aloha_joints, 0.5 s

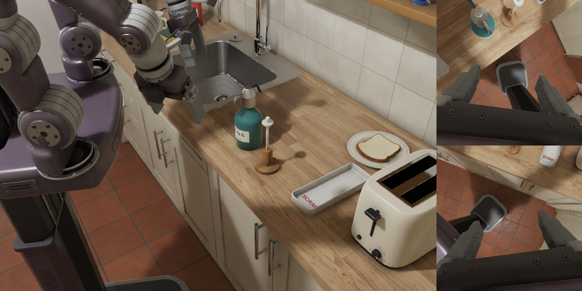R joints 6 -12 1 141 23 42 102, 304 -154 407, 20 25 -95, 83 -56 3, 94. L joints 7 -4 14 128 25 33 133, 360 176 362, 21 -21 -96, -34 -93 13, 94. Torso joints 934. Base. Camera 342 -906 907, 4 78 -63, 99 -11 -6
[0.130, -0.071, 0.253, 2.239, 0.434, 0.580, 2.330, 1.00, 0.104, -0.214, 0.024, 2.456, 0.409, 0.737, 1.772, 1.00, 0.934, 0.000, 0.000, 0.000]

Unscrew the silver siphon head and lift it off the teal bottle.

[0.129, 0.006, 0.316, 2.106, 0.387, 0.602, 1.507, 1.00, 0.058, 0.092, 0.203, 2.319, 0.747, 0.653, 1.398, 1.00, 0.934, 0.000, 0.000, 0.000]
